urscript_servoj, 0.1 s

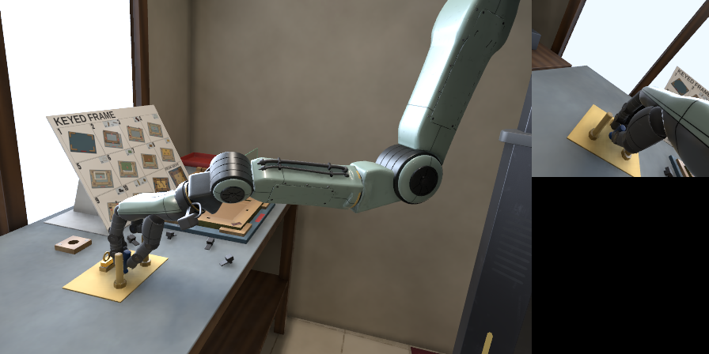R joints -76 8 88 -31 -47 42, 299 607 26, 20 26 -95, 66 68 32, 2, tips 19 45 148, 31 66 150, 8 67 150, -14 52 68. Torso joints 703. Base. Camera -338 679 374, 84 -47 -28, -47 -88 7
servoj([-1.3243, 0.1482, 1.5358, -0.5485, -0.8271, 0.7300])
rq_move(250)
set_thumb([0.019, 0.045, 0.148])
set_index([0.031, 0.066, 0.150])
set_middle([0.008, 0.067, 0.150])
set_ring([-0.014, 0.052, 0.068])
set_torso([0.703])
set_base([0.000, 0.000, 0.0000])

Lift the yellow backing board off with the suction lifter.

servoj([-1.3411, 0.1196, 1.5272, -0.6508, -0.7550, 0.8235])
rq_move(255)
set_thumb([0.021, 0.057, 0.145])
set_index([0.029, 0.058, 0.148])
set_middle([0.007, 0.062, 0.148])
set_base([0.000, 0.000, 0.0003])
